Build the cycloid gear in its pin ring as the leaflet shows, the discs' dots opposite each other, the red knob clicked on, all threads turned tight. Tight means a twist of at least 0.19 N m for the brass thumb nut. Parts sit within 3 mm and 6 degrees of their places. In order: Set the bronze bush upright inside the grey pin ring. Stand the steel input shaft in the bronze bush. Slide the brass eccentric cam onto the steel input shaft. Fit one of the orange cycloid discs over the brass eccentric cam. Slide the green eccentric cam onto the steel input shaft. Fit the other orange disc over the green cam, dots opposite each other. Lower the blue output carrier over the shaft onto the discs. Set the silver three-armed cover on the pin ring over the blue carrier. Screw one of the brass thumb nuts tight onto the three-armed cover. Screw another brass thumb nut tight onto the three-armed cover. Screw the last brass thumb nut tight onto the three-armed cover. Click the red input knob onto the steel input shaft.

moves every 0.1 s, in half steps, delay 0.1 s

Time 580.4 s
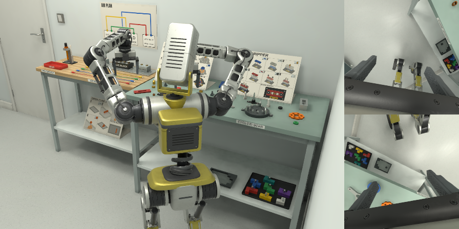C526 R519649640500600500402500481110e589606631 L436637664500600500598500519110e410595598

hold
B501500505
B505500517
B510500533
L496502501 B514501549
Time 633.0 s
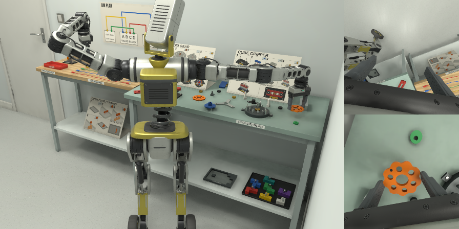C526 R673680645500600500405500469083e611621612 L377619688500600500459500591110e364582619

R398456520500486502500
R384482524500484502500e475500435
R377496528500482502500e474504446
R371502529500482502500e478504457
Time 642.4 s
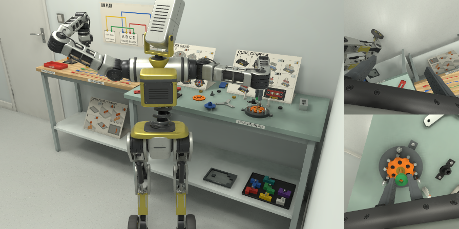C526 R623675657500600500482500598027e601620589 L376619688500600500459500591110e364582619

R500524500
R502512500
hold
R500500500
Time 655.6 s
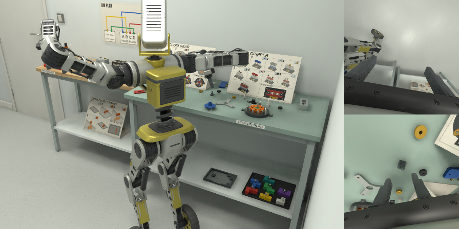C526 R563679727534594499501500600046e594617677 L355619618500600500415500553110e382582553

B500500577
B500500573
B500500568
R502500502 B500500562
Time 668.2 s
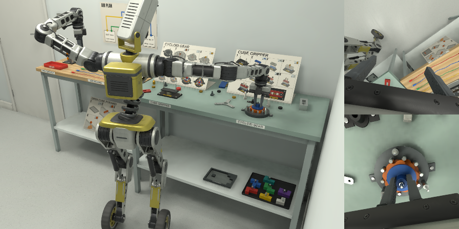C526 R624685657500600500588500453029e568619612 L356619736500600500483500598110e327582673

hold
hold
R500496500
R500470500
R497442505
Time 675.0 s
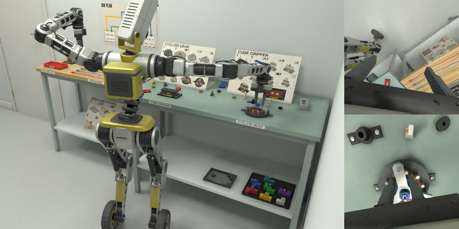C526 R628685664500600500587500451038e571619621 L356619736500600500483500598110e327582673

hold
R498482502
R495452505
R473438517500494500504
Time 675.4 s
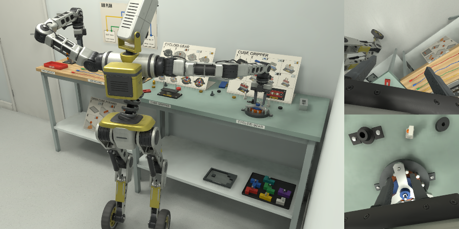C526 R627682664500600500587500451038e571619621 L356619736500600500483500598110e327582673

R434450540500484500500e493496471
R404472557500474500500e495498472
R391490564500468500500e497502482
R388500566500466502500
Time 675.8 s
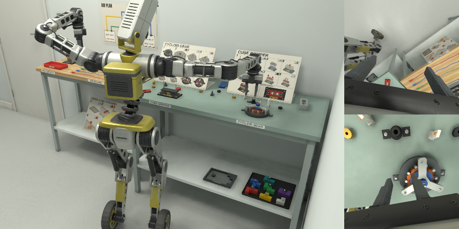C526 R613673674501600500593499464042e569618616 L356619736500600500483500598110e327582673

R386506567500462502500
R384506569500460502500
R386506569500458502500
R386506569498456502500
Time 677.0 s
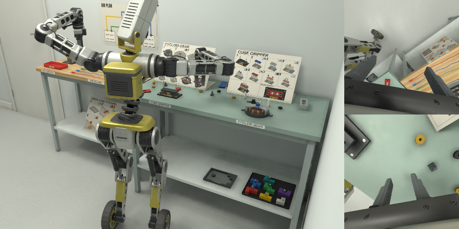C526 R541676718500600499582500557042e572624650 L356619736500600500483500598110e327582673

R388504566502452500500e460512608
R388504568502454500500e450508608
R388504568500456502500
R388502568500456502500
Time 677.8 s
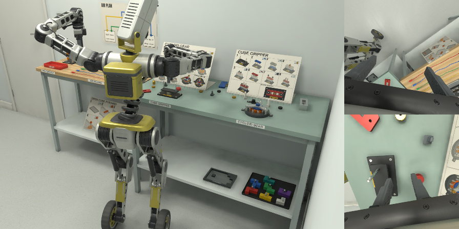C526 R494677747500600500530500595042e547627695 L356619736500600500483500598110e327582673

R388502568500468500500
R401502560502474500500
R423502546502482502500
R455502530502492502500
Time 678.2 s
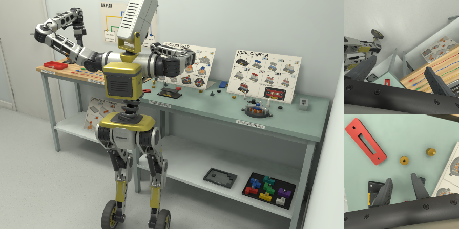C526 R472678761500600499509501600042e524626709 L356619736500600500483500598110e327582673

R482500515
R497500505502500500500
hold
hold
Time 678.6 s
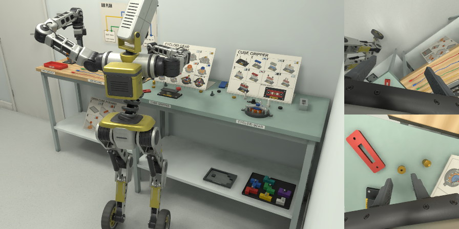C526 R468678764500600500507500600042e517625711 L356619736500600500483500598110e327582673

R502526500
R502554500
R502568500
R498562502
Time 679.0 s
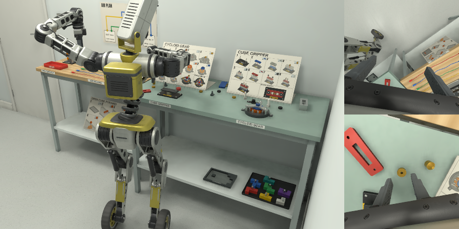C526 R468685764500600500507500600042e517628711 L356619736500600500483500598110e327582673

R498548500
R500530498
R500514500
hold
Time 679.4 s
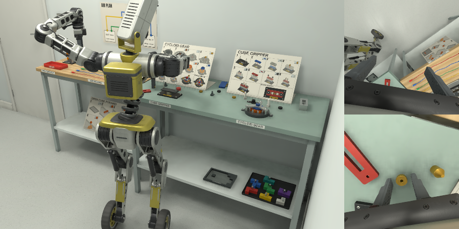C526 R468694764500600500507500600042e516633710 L356619736500600500483500598110e327582673

R500500500
R500500500500500500460
R502500500500500500460
R500500500500500500476
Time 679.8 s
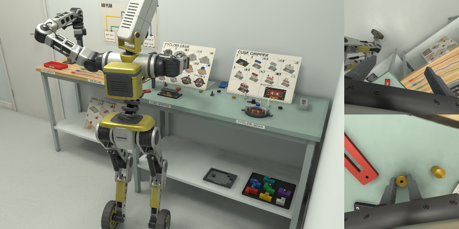C526 R468694764500600500507500600024e516634710 L356619736500600500483500598110e327582673

hold
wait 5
R502468500
R508432497
R527406489500498500500
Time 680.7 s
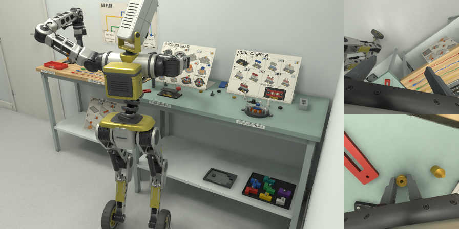C526 R468692763500600500507500600024e516632710 L356619736500600500483500598110e327582673

R551404477
R583428463498496500500
R605460451498494500500
R616484445498492500500
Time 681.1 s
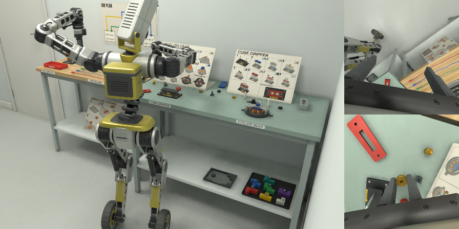C526 R478674759500600500505500600024e528624707 L356619736500600500483500598110e327582673

R618496445500492500500
R618502445498492500500
R620502445498492500500
R620500445498490498500
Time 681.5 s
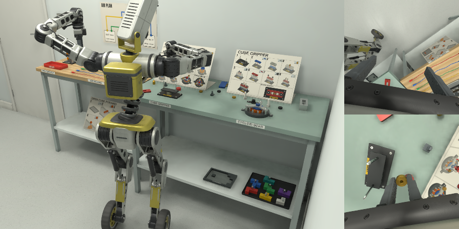C526 R502672747500600501499499600024e550624693 L356619736500600500483500598110e327582673

R618500445500490498500
R616502445500490500500
R618502443498490500500
R615500437498490500500
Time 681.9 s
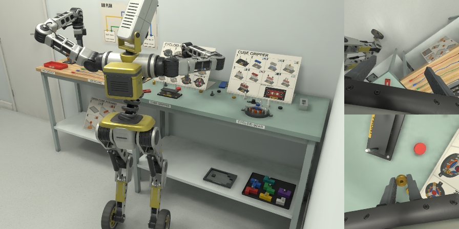C526 R527672735500600501492499600024e565624673 L356619736500600500483500598110e327582673

R608500430500490500500
R602500423500490498500
R599502416500490498500
R594500412500490500500
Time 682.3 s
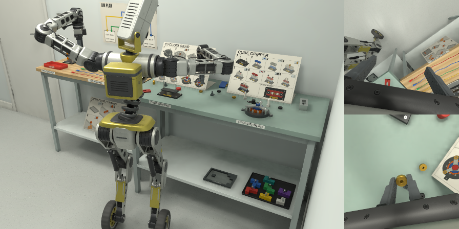C526 R548672722500600501485499599024e572623651 L356619736500600500483500598110e327582673

R589500407498490500500
R589502405498490500500
R589502405500490500500
R589500405500492498500
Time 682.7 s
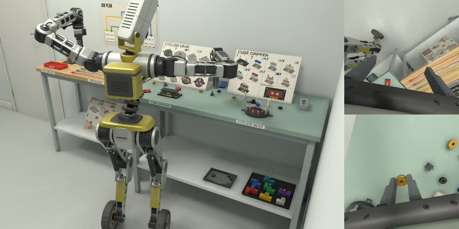C526 R570672700499600500477500597024e572620628 L356619736500600500483500598110e327582673

R587500406500492498500e480490420
R587502406498492500500e476494431
R589502405500492500500e475492439
R589502405500492498500e477494449
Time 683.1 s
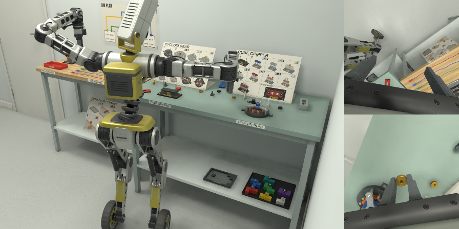C526 R588672679500600500471499596024e567617610 L356619736500600500483500598110e327582673

R584500410500494498500
R567500429498496500500
R546500451498496500500
R526500473
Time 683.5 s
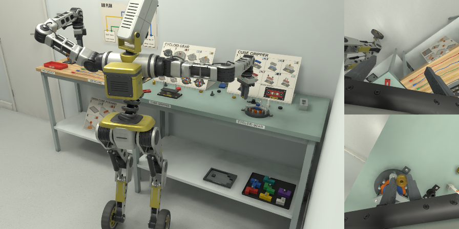C526 R605673661499600501467499594024e563616602 L356619736500600500483500598110e327582673

R510500488
R504500497
R500500500
hold
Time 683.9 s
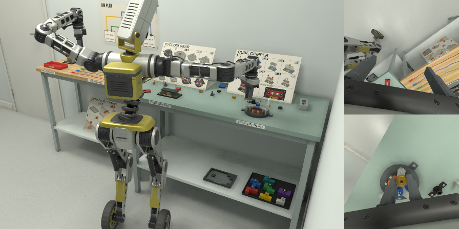C526 R608673657500600500466500594024e562616601 L356619736500600500483500598110e327582673

hold
R500524500500474500500
R498546500500452500500
R498544500500462500500
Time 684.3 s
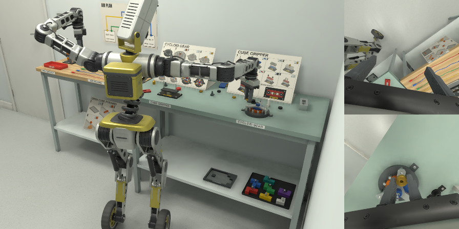C526 R608676657500600500455500589024e563616601 L356619736500600500483500598110e327582673

R500528500
R500514500
hold
hold
R500504500500548500500e500506498
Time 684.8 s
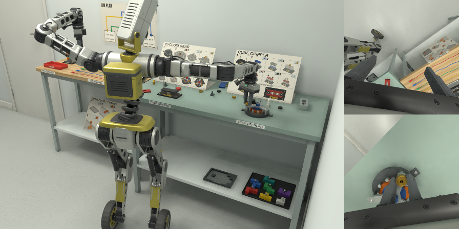C526 R608681657500600500445500583024e563616602 L356619736500600500483500598110e327582673

R500504500500596500500
R500504500500616500500
R500504500500618500500e500498500
R500504500500620500500
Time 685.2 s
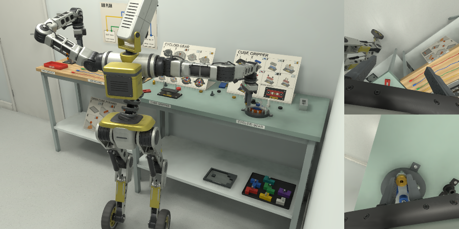C526 R608681657500600500485500599024e563616602 L356619736500600500483500598110e327582673

R500504500500620500500e500500500
R500504500500620500500
R500504500500618500500e500506498
R500504500500618500500
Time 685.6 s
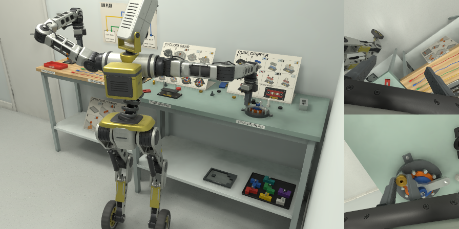C526 R608681657500600500565500576024e563616602 L356619736500600500483500598110e327582673

R500504500500620500500
R500504500500620500500
R500504500500618500500e500498500
R500504500500618500500
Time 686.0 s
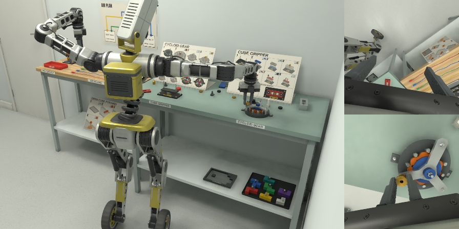C526 R608681657500600500599500490024e563615602 L356619736500600500483500598110e327582673

R500504500500620500500
R500504500500620500500e500504498
R500504500500620500500
R500504500500618500500
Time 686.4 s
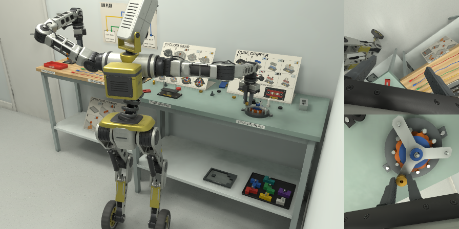C526 R608681657500600500557500418024e563615602 L356619736500600500483500598110e327582673

R500504500500618500500
R500504500500620500500e500500500
R500502500500620500500
R500502500500618500500
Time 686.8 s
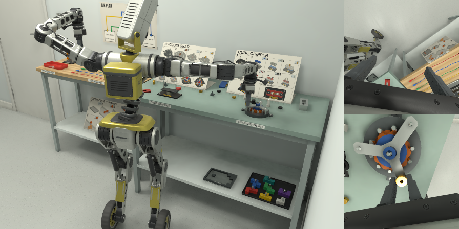C526 R608681657500600500475500403024e563615602 L356619736500600500483500598110e327582673

R500502500500618500500e500500500
R500502500500620500500
R500502500500620500500
R500502500502618500500e500502498
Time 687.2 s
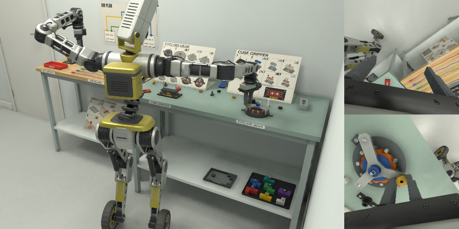C526 R608681657500600500410500455024e563615602 L356619736500600500483500598110e327582673

R500502500502610500500
R500502500500570500500
R500502500500526500500
hold
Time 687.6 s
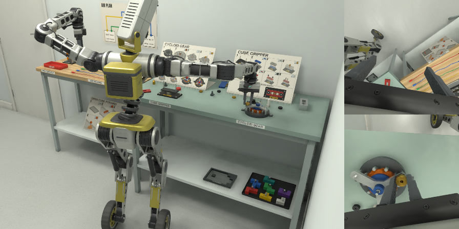C526 R608681657500600500403500524024e563614602 L356619736500600500483500598110e327582673

hold
R500502500500498500510
hold
hold
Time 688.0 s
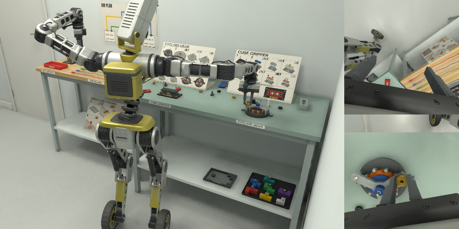C526 R608681657500600500404500528026e563614602 L356619736500600500483500598110e327582673

R500500502500500500500
R500500502500492500500
R500500500500452500500
R500500500500410500500
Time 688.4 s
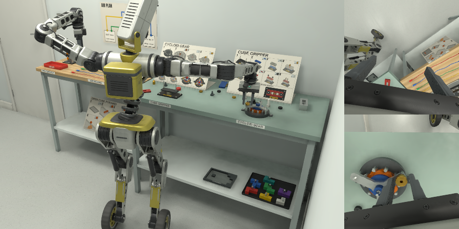C526 R608682657500600500403500526034e563614602 L356619736500600500483500598110e327582673

R500500500500388500500e500502500
R500500500500382500500
R500500500500382500500
R500500500500382500500e500506498
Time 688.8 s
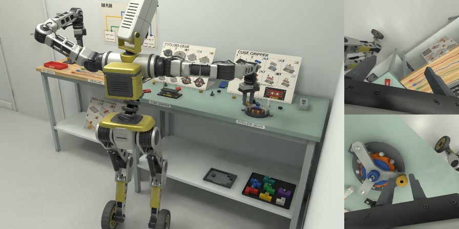C526 R608682657500600500411500454034e563614602 L356619736500600500483500598110e327582673

R500500500500382500500
R500500500500382500500
R500500500500382500500
R500498500500382500500e500506498
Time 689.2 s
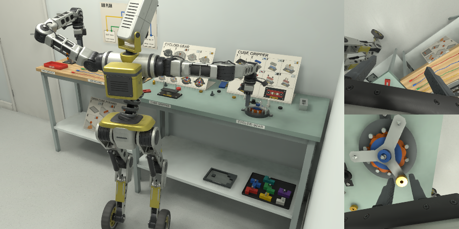C526 R608682657500600500467500405034e563615602 L356619736500600500483500598110e327582673

R500500500500382500500
R500500500500382500500
R500500500500384500500
R500500500502384500500e500506498
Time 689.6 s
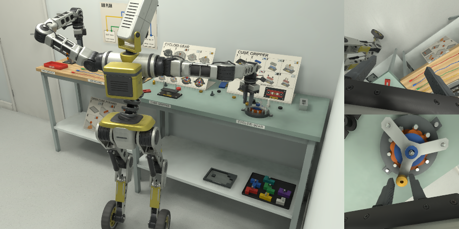C526 R608681657500600500551500414034e563615602 L356619736500600500483500598110e327582673

R500500500500382500500
R500500500500382500500
R500500500500382500500
R500500500500382500500e500506498
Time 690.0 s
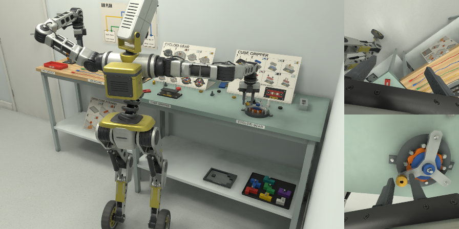C526 R608681657500600500600500493034e563616602 L356619736500600500483500598110e327582673

R500500500500382500500
R500500500500382500500
R500500500500384500500
R500498500500384500500e500506498
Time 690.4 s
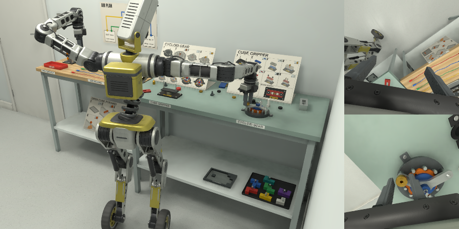C526 R608681657500600500570500571034e563616602 L356619736500600500483500598110e327582673

R500500500500382500500
R500500500500382500500
R500500500500382500500
R500500500500390500500
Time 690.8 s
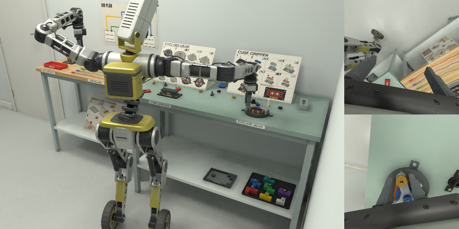C526 R608681657500600500492500600034e563616602 L356619736500600500483500598110e327582673

R500500500500430500500e500508498
hold
R500500500500496500500
hold
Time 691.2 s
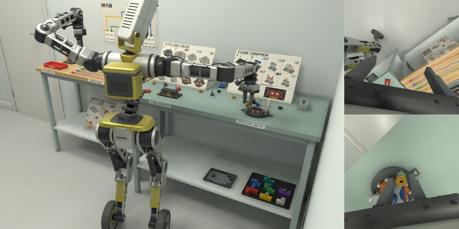C526 R608681657500600501443500582034e563617601 L356619736500600500483500598110e327582673

hold
R500500500500500500466
hold
hold
hold
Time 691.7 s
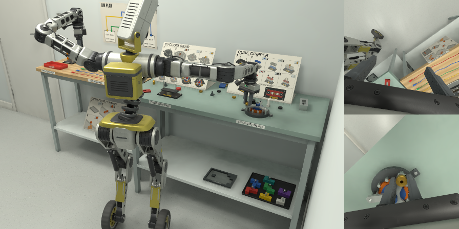C526 R608681657500600500442500582024e563617601 L356619736500600500483500598110e327582673

R500500500500508500500
R500500500500548500500
R500500500500592500500
R500500500500614500500
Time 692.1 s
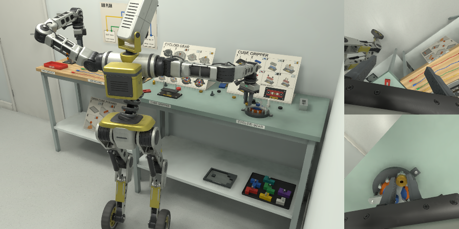C526 R608681657500600500454500589024e563617601 L356619736500600500483500598110e327582673

R500500500500618500500e503500504
R500500500500618500500
R500500500500618500500
R500500500500618500500e500500500
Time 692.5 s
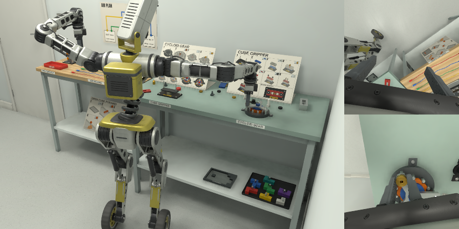C526 R608681657500600500536500593024e563616602 L356619736500600500483500598110e327582673

R500500500500616500500
R500500500500616500500
R500500500500618500500e500504498
R500500500500618500500
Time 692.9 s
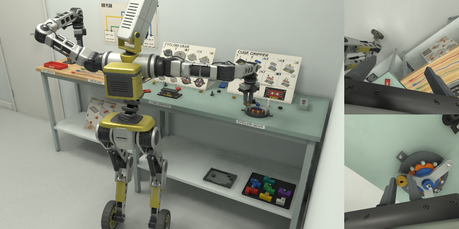C526 R608681657500600500594500534024e563615602 L356619736500600500483500598110e327582673

R500500500500618500500
R500500500500618500500
R500500500500618500500
R500500500500618500500e500500500
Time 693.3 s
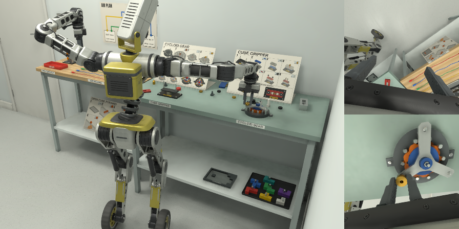C526 R608681657500600500587500450024e563615602 L356619736500600500483500598110e327582673

R500500500500618500500
R500500500500618500500e500506498
R500500500500618500500
R500500500500618500500
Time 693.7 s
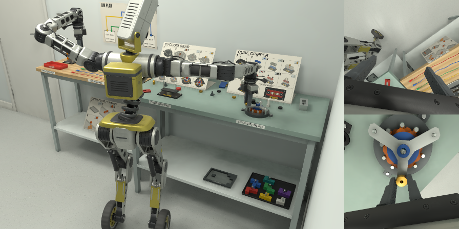C526 R608681657500600500518500402024e563615602 L356619736500600500483500598110e327582673

R500500500500618500500
R500500500500616500500e500500500
R500500500500616500500
R500500500500618500500
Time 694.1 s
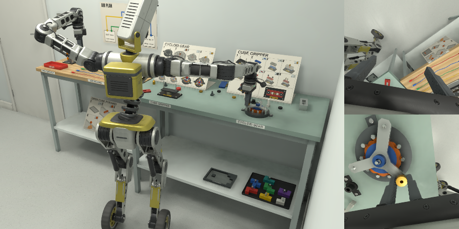C526 R608681657500600500437500422024e563615602 L356619736500600500483500598110e327582673

R500500500500618500500e500498500
R500500500500618500500
R500500500500610500500
R500500500500570500500
